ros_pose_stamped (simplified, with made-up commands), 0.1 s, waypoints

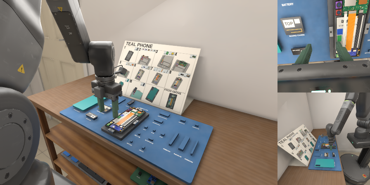R 449 126 53, 0 -1 -100, -10 -99 1, 61. Camera 44 -223 384, 80 43 -43, 48 -88 1
pose: {position: {x: 0.4491, y: 0.1261, z: 0.0531}, orientation: {x: 0.999, y: -0.050, z: -0.001, w: 0.003}}
gripper: {position: 0.0610}

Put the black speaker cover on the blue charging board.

pose: {position: {x: 0.4388, y: 0.1661, z: 0.0431}, orientation: {x: 0.999, y: -0.053, z: 0.001, w: -0.001}}
